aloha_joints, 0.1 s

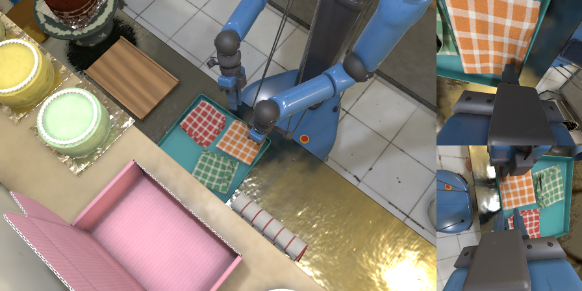R joints -19 -14 118 17 -79 -84, 400 -37 932, 30 41 -86, 91 15 39, 20. L joints -20 -1 96 1 -92 -61, 417 88 844, 4 -4 -100, -99 -16 -4, 0. Torso joints 776. Base. Camera 796 341 2078, -20 -26 -94, -68 73 -5
[-0.350, -0.022, 1.680, 0.020, -1.603, -1.061, 0.00, -0.332, -0.237, 2.066, 0.299, -1.383, -1.463, 0.21, 0.776, 0.000, 0.000, 0.000]

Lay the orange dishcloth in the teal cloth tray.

[-0.350, -0.022, 1.680, 0.020, -1.603, -1.061, 0.00, -0.335, -0.233, 2.102, 0.284, -1.437, -1.443, 0.21, 0.776, 0.000, 0.000, 0.000]
